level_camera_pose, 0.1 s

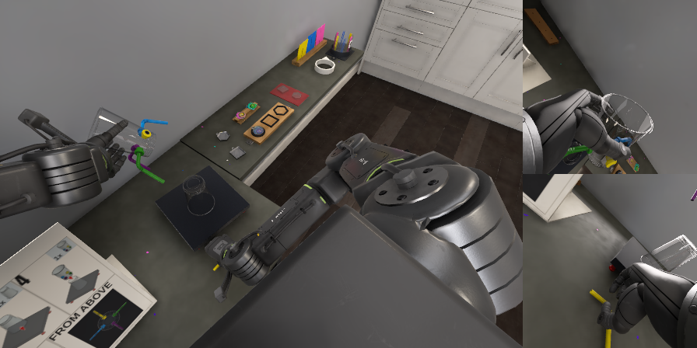R -108 688 205, 0 100 0, -76 0 65, 9, tips 14 24 90, 14 55 92, 5 36 63, -8 34 55, -18 33 50. L -288 366 352, 19 23 95, 67 -74 5, 57, tips 14 -1 105, 18 -70 106, 3 -70 106, -10 -67 103, -23 -69 92. Base. Head -41 54. Camera 701, 0 81 58, 100 0 0
R473672301500600500424500565009t500500500i500500500m500500500r500500500l500500500 L428591338519523595567426505057t500500500i500500500m500500500r500500500l500500500 B500500500 E500500

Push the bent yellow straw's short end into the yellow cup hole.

R473675301500600500425500566009m500500499 L428591338519523595567426505042t502459494i499523496m499511498r500504499 E501500
